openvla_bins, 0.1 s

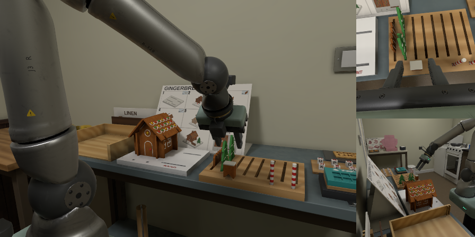R 136 63 607, 33 67 67, 87 5 -48, 46. Base. Camera 299, -4 -98 -18

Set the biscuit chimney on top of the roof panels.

128 133 129 128 128 128 107 128 128 128
